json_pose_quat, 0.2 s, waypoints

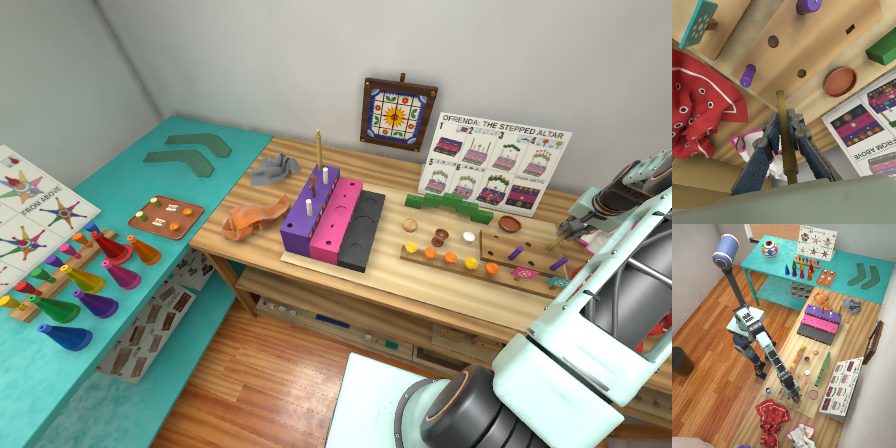R 635 -363 125, 29 -17 -94, 50 87 0, 15. Base. Camera -8 158 751, 59 19 -79, 30 -95 0
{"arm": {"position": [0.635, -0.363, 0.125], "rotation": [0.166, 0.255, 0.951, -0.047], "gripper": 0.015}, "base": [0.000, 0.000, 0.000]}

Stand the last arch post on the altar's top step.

{"arm": {"position": [0.632, -0.353, 0.152], "rotation": [0.166, 0.253, 0.952, -0.047], "gripper": 0.000}}
